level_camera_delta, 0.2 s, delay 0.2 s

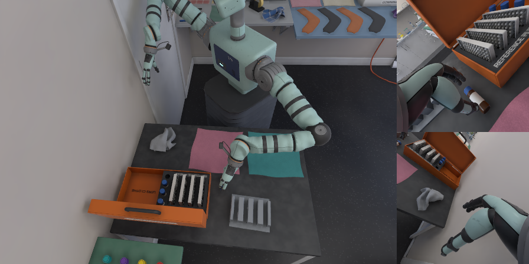R -287 736 893, 0 100 0, -42 0 -91, 81, tips 13 -10 103, 18 89 104, 3 90 105. L 35 956 428, -19 97 12, 32 -5 95, 52, tips 13 -6 104, 18 -71 105, 3 -72 105. Base. Camera 1010, -6 80 59, 100 8 0

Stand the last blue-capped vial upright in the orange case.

R500500500500500500500t500500500i500500500 L500498495510529509485t500492500i500507500m500507500 B500500500
